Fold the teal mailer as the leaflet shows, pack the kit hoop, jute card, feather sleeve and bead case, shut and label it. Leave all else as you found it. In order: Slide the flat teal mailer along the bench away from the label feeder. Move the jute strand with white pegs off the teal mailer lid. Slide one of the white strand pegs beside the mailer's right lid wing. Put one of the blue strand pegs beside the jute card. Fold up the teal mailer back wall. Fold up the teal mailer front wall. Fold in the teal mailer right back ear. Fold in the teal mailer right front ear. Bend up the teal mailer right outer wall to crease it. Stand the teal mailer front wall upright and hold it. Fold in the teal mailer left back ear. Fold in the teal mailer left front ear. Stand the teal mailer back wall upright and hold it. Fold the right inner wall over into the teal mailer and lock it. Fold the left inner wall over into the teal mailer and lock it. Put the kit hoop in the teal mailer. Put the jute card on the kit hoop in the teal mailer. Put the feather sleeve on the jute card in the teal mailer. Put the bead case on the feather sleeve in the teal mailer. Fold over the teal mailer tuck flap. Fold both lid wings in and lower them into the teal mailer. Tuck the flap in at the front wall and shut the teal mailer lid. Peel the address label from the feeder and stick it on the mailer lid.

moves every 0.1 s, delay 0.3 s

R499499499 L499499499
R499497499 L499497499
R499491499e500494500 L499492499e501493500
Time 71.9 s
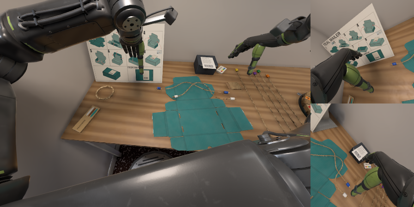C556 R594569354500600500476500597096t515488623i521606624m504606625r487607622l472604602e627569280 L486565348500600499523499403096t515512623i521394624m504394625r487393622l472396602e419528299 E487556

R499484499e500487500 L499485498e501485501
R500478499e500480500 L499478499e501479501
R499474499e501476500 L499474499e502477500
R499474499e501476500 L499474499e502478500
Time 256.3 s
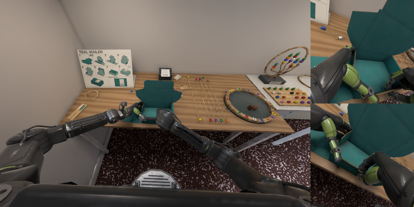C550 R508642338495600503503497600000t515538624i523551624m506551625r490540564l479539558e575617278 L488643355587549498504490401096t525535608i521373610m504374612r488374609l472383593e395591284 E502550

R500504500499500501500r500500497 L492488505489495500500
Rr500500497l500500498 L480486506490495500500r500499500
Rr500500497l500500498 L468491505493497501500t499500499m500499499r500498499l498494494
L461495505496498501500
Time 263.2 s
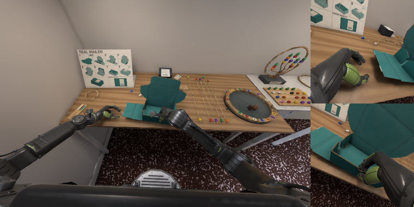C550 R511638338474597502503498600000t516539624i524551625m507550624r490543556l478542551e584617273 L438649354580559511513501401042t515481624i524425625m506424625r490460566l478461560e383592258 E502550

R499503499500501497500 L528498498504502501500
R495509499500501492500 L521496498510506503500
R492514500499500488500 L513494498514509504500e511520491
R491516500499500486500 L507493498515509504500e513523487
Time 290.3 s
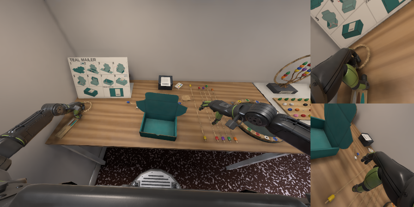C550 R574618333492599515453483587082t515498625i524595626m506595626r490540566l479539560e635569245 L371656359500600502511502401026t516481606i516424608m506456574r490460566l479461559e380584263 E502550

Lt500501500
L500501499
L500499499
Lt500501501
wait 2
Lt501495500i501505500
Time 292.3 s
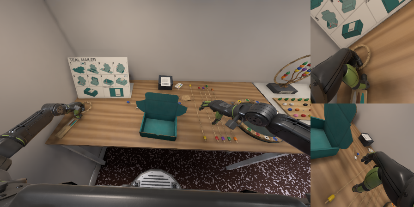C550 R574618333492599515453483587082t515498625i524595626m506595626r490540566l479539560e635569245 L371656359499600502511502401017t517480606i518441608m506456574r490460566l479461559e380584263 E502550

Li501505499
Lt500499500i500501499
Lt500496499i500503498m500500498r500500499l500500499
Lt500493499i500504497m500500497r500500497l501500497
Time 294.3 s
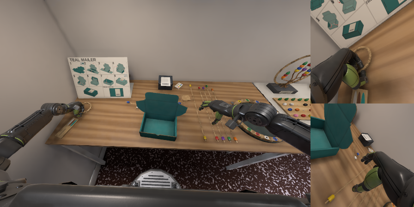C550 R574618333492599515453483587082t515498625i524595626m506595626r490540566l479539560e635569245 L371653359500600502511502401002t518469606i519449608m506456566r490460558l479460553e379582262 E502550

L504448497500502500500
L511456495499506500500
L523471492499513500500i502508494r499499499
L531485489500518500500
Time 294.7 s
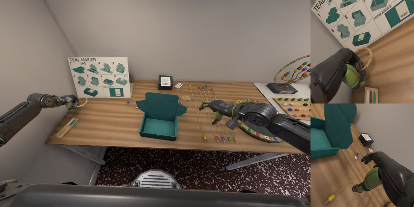C550 R574618333492599515453483587082t515498625i524595626m506595626r490540566l479539560e635569245 L371635359499600502511502401002t518469606i519449608m506456563r490459557l478459551e375575259 E502550

L534494488500520500500
L535498488500520500500
L534499488500520500500
L534499488500520500500
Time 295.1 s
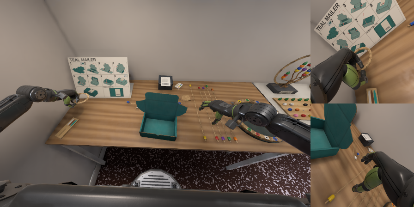C550 R574618333492599515453483587082t515498625i524595626m506595626r490540566l479539560e635569245 L381625355499600502491502400002t518469606i519449608m506455563r490458556l478458551e372568256 E502550

L534499488499520500500
L535499488499519500500t499498499i502509494r500499500
L535499488500519500500
L534499488500520500500
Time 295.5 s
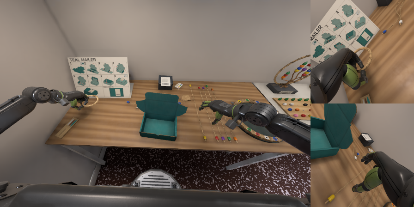C550 R574618333492599515453483587082t515498625i524595626m506595626r490540566l479539560e635569245 L398624350500600501459501409002t518469606i519449608m506455563r490458556l478458551e372567255 E502550

L534499488500520500500e503506507
L534499488500519500500
L534499488500519500500
L534499488499520500500
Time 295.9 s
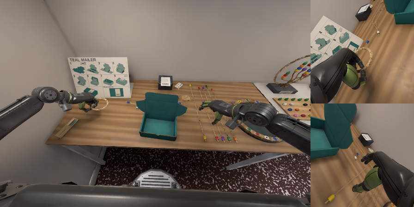C550 R574618333492599515453483587082t515498625i524595626m506595626r490540566l479539560e635569245 L412624346500600501434501425002t517469607i519449608m506455563r490457556l478458551e373570257 E502550

L534499488499520500500
L534499488500520500500
L534499488500520500500
R500499499 L535499488499519500500
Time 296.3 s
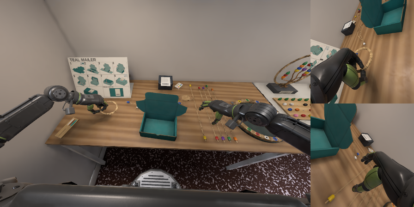C550 R574618333492599515453483587082t515498625i524595626m506595626r490540566l479539560e635569245 L427624341500600501415500447002t517469607i519449608m506455563r490457556l478458551e376575262 E502550

L538499488499519500500
L542499488500519500500
L545499488500518500500
L548499489500516500500
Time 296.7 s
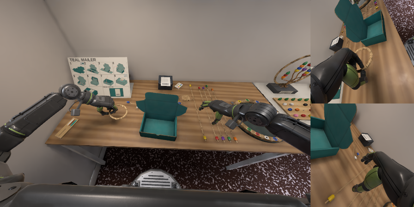C550 R574618333492599515453483587082t515498625i524595626m506595626r490540566l479539560e635569245 L443624337500600500403500474002t517469607i519449608m506455563r490457556l478458551e381581269 E502550

L550499490500514500500
L550499492500510500500
L550499494500506500500
L550499496500503500500
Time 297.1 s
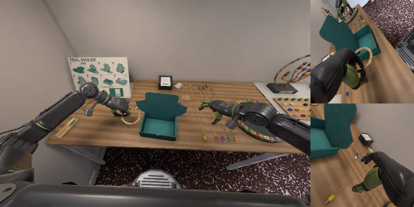C550 R574618333492599515453483587082t515498625i524595626m506595626r490540566l479539560e635569245 L463624332500600500400500498002t517469607i519449608m506455563r490457556l478458551e391588280 E502550

L550499497e532508524
L550499497e533506523
L550499497
L539499497
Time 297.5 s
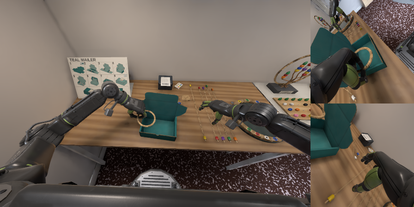C550 R574618333492599515453483587082t515498625i524595626m506595626r490540566l479539560e635569244 L485624331500600500400500504002t517469607i519449608m506455563r490457556l478458551e404593291 E502550

L518498498
L502499499
hold
hold
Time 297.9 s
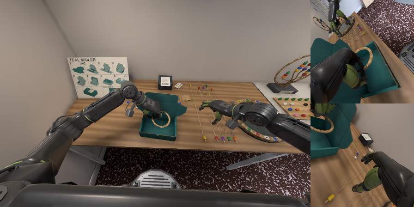C550 R573618333492599515453483587082t515498625i524595626m506595626r490540566l479539560e634569244 L501624330499600500400499504002t517469607i519449608m506455563r490457556l478458551e415595298 E502550

hold
L500499499
L499499499
hold
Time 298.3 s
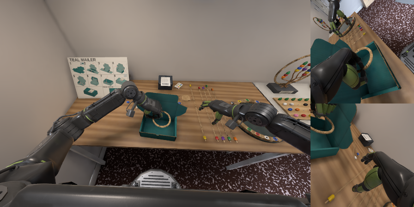C550 R573618333492599515453483587082t515498625i524595626m506595626r490540566l479539560e635569244 L501624330500600500400500504002t517469607i519449608m506455563r490457556l478458551e415595298 E502550

hold
hold
L499513498
L499527498
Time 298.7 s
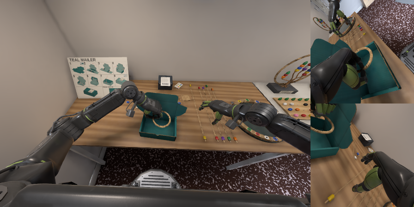C550 R573618333492599515453483587082t515498625i524595626m506595626r490540566l479539560e634569244 L501624330500600500400500504002t517469607i519449608m506455563r490457556l478458551e415595298 E502550

L499534497
L499533498
L499533498
L499532498
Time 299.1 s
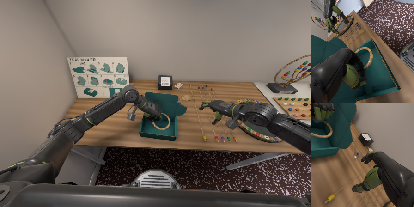C550 R573618333492599515453483587082t515498625i524595626m506595626r490540566l479539560e634569244 L501632330500600500400500504002t517469607i519449608m506455563r490457556l478458551e415597296 E502550

L499527498
L499522499
L499517499
L499512499
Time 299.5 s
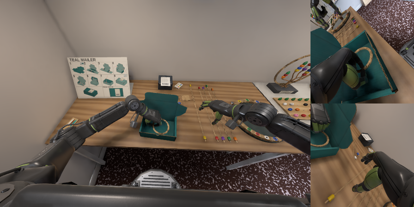C550 R574618333492599515453483587082t515498625i524595626m506595626r490540566l479539560e634569244 L501648329500600499400500504002t517469607i519449608m506455563r490457556l478458551e416603291 E502550

L499506499
hold
hold
L499499499
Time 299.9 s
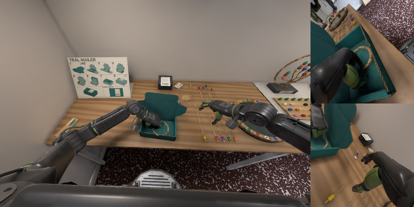C550 R574618333492599515453483587082t515498625i524595626m506595626r490540566l479539560e634569244 L501653329500600500400500504002t517470607i519449608m506455563r490457556l478458551e416605289 E502550

R499499503500501500500 Lt499498499i501507495
R496502521499504500500 Lt500499500i501503499
R494504540498507499500 L499496499t500501500i499499500
R491505551497509499500 L499481500500501500500t501504501i497496500
R490505552497510498500 L499463500t500506501i498495500
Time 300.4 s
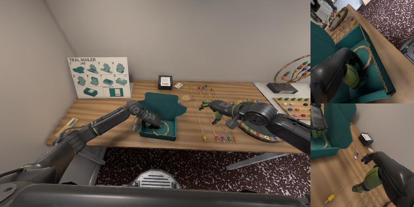C550 R573618334492599515453483587082t515498625i524595626m506595626r490540566l479539560e634570245 L501653329500600500400500504002t517470607i521449608m506455563r490457556l478458551e416605289 E502550

R490505551497509498500 L499454499t500509499i498483499m500501505r500501502l501502502
R491504550497509499500 L498453498500499500500t500503499i497488500m500502507r500502506l501503503
R492504550498510499500 L493455497500496500500t499511502i497481499m500502508r500501504l500501504
R492505551498510498500 L487460498500493500500t499513511i497479512m500500506r500501503l500501503
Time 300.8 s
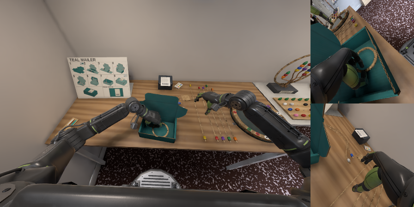C550 R570621356495599510465489593082t515498625i524595626m506595626r490540566l479539560e619591267 L501643329500600500400500505009t517474608i520445608m506455563r490457556l478458551e415601292 E502550

R492505551498510498500 L478474498500488500500t499520516i498479517m500499504r500500502
R492505551498510498500 L472488499500483500500t502513513m500499503l500500502
R492505551498510499500 L468497499500481499500t500506507r500500502l501500502
R492504548498509499500 L468499498500481499500t500500502i500498502r500500502
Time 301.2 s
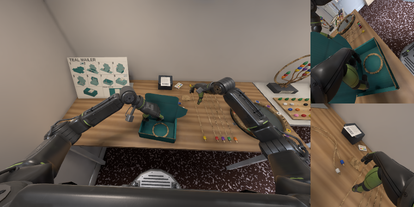C550 R566624377498600506478494597082t515498625i524595626m506595626r490540566l479539560e604593286 L497626329500600501400500497034t516488614i515419616m506457572r490459561l478461555e409596293 E502550

R496503530499506499500 L469500498500481500500t498500501r500500502l501500502
L469500499500481500500r500500502
L470500498500481500500l500500502
R502499498 L470499498500481500500r500501501
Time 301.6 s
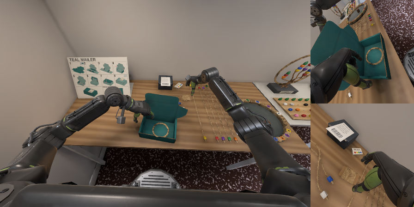C550 R563626398499600501491499600082t515498625i524595626m506595626r490540566l479539560e588587301 L484624328500600501405501469049t516497625i515409625m506457574r490459564l479461557e398594283 E502550

L470500499500481500500r500501501
L469501500500481500500
L469501500500481500500
L469500499500480500500
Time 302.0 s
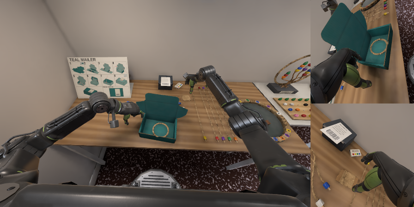C550 R563627399500600502492498600082t515498625i524595626m506595626r490540566l479539560e588587301 L470624328500600501417501444050t515498625i515409626m506457574r490459566l479461560e388591272 E502550

L470499499501480500500
L470500499501481500500
L470500498500481500500
L469500499500481500500
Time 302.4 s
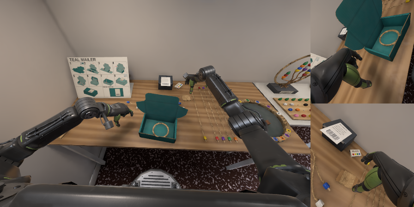C550 R563627399500600502492498600082t515498625i524595626m506595626r490540566l479539560e588587301 L457625328500600501437501422050t515498625i515409626m506457574r490460566l479461560e380585262 E502550

L469500499500481500500
L470500499500481500500
L470500499500481501500
L469500499500481501500
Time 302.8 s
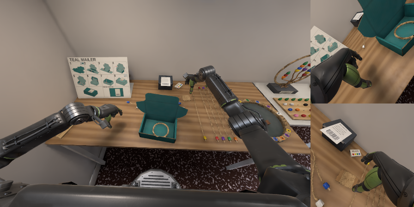C550 R564627399500600502492498600082t515498625i524595626m506595626r490540566l479539560e588587301 L444625328500600501462501408050t515498625i515409626m506457574r490460566l479461560e375577254 E502550

L469500499500481500500
L470500499500481500500
L470500499500480500500
L469500499500480500500
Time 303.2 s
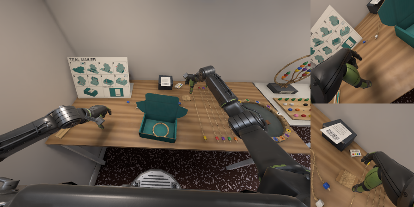C550 R564627399500600502492498600082t515498625i524595626m506595626r490540566l479539560e588587301 L430626328499600501489501401050t515498625i515409626m506457574r490460566l479461560e372568250 E502550

L469499499500481500500
L470499499500481500500
L470500498500481500500
L469500499500481500500
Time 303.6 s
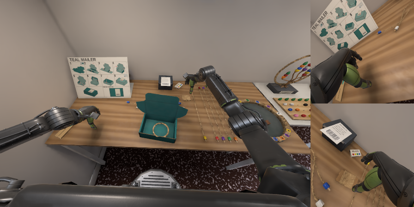C550 R564627399500600502492498600082t515498625i524595626m506595626r490540566l479539560e588587301 L417626328499600501518501402050t515498625i515409626m506457574r490460566l479461560e370559247 E502550

L469499499500481501500
L470499498500480501500
L470499498500480500500
L470500499500481500500
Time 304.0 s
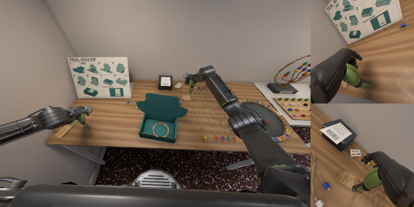C550 R564627399500600502492498600082t515498625i524595626m506595626r490540566l479539560e588587301 L403627328499600501545501411050t515498625i515409626m506457574r490460566l479461560e369553247 E502550

L469499499501481500500
L470499499501481500500
L469499498500481501500
L470500499500481500500
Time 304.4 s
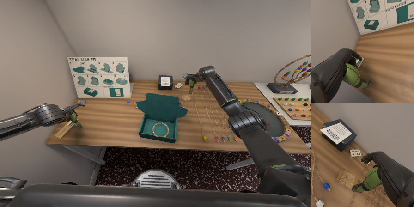C550 R564627399500600502492498600082t515498625i524595626m506595626r490540566l479539560e588587301 L390627327499600501569501427050t515498625i515409626m506457574r490460566l479461560e369551247 E502550

L470499499500481500500
L472499499500482500500
L483499499500489501500
hold
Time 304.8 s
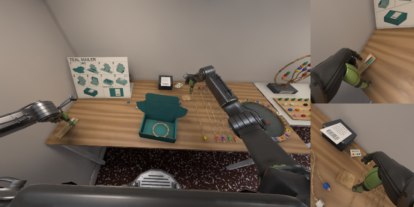C550 R564627399500600502492498600082t515498625i524595626m506595626r490540566l479539560e588587301 L378627327499600501585502447050t515498625i515409626m506457574r490460566l479461560e369552247 E502550

hold
L501498498500500500500
hold
hold
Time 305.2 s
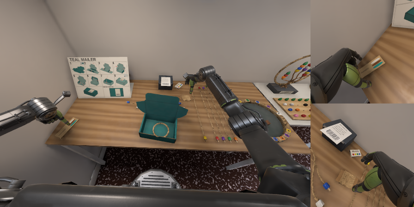C550 R564627399500600502492498600082t515498625i524595626m506595626r490540566l479539560e588587301 L370628327498600500592502462050t515498625i515409626m506457574r490460566l479461560e370556247 E502550

hold
hold
L501498499
R501498498 L502498499
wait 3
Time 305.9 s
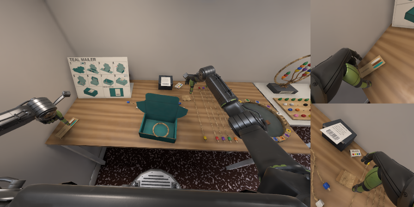C550 R564627399500600502492498600082t515498625i524595626m506595626r490540566l479539560e588587301 L370627327498600500592502462050t515498625i515409626m506457574r490460566l479461560e370556247 E502550

R506517497
R510535496
R511540495
R507533497
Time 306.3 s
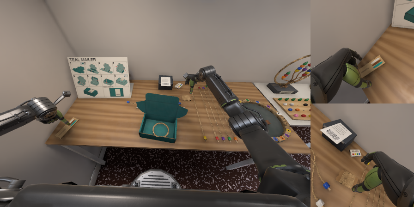C550 R564629399500600502492498600082t515498625i524595626m506595626r490540566l479539560e588588301 L370627327498600500592502462050t515498625i515409626m506457574r490460566l479461560e370556247 E502550

R504526498
R501520499
R501517499
R501516499
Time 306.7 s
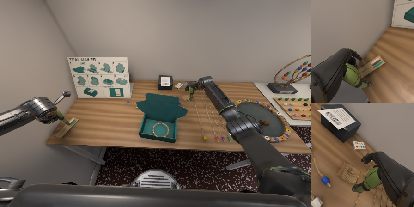C550 R567644398500600502492498600082t515498625i524595626m506595626r490540566l479539560e587593298 L370627327498600500592502462050t515498625i515409626m506457574r490460566l479461560e370556247 E502550

R501510499
R501503499
R501502498t501503500i500499500m500498500 L501498499
Rt501508501i500496501m500496500r500501498l500501498
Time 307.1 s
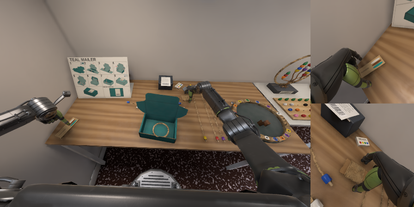C550 R567650398500600502492498600082t514498625i524595626m506595625r490540566l479539560e585594299 L370627327498600500592502462050t515498625i515409626m506457574r490460566l479461560e370556248 E502550

Rt501513501i500494501m500493500r500500497l500500497
R501501498t501512501m500495500l501500497
R501500499t501508501i500499500m500499500r500500497l501500497
R501500499t500496499i500505499m500506500r500500502l500500502
R501500499t500494499r500500502
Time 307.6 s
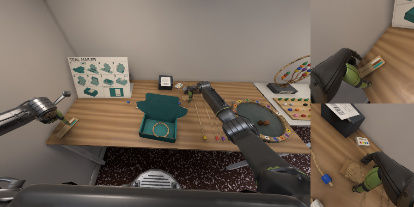C550 R567650398500600502492498600075t515500625i524591626m506591625r490540564l479539557e585594299 L370627327498600500592502462050t515498625i515409626m506457574r490460566l479461560e370556248 E502550

Rt500493499r499501503
Rt501495499r500500502l500500502
Rt500498500l500500501
Rt500506500i500496500m500495500r500500501
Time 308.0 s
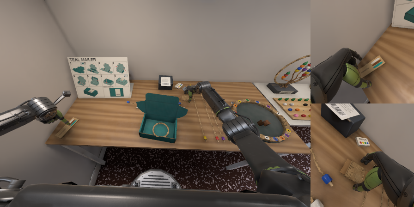C550 R567650398500600501492499600078t515501625i524594626m506594625r490540564l479539558e585594299 L370627327498600500592502462050t515498625i515409626m506457574r490460566l479461560e370556248 E502550

hold
Ri500496500
Rt500506500i500496500m500495500
Rt500507500i500495500m500495500
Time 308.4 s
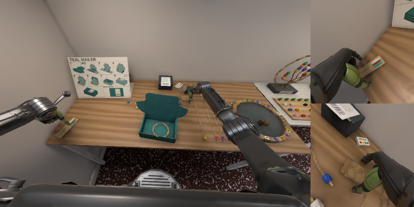C550 R567650398500600502492498600079t515498624i524593626m506593625r490540566l479539560e585594298 L370627327498600500592502462050t515498625i515409626m506457574r490460566l479461560e370556248 E502550

Rm500495500
Rt500507500i500495500m500495500
Rt500506500i500495500m500495500
Rt500506500i500495500m500495500
